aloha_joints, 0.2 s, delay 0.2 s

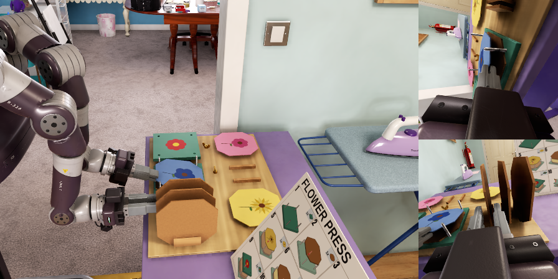R joints -13 46 77 70 11 -103 2, 482 -135 82, 100 4 1, 4 -100 0, 23. L joints -40 52 43 94 40 -76 -84, 478 16 56, 93 2 -36, -36 -1 -93, 2. Torso joints 794. Base. Camera 539 -850 739, 10 84 -54, 99 -10 4
[-0.702, 0.901, 0.750, 1.642, 0.692, -1.321, -1.462, 0.02, -0.225, 0.802, 1.340, 1.222, 0.189, -1.798, 0.038, 0.24, 0.794, 0.000, 0.000, 0.000]

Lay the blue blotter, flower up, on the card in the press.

[-0.705, 0.919, 0.749, 1.628, 0.695, -1.315, -1.458, 0.00, -0.219, 0.803, 1.327, 1.217, 0.182, -1.779, 0.033, 0.24, 0.794, 0.000, 0.000, 0.000]
